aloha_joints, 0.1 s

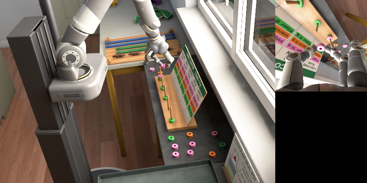R joints -13 34 35 126 -67 19 -51, 408 360 156, 16 23 -96, -83 56 0, 23, tips 0 -25 176, 30 103 173, 0 21 178, -30 95 176. Torso joints 878. Camera 531 -1227 1083, -14 81 -56, 99 10 -11
[-0.235, 0.602, 0.604, 2.200, -1.162, 0.332, -0.896, 0.15, 0.000, -0.025, 0.176, 0.030, 0.103, 0.173, 0.000, 0.021, 0.178, -0.030, 0.095, 0.176, 0.878]

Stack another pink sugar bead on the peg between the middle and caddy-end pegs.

[-0.203, 0.559, 0.569, 2.280, -1.183, 0.263, -0.869, 0.05, 0.000, -0.022, 0.175, 0.030, 0.111, 0.168, 0.000, 0.017, 0.177, -0.030, 0.101, 0.173, 0.878]
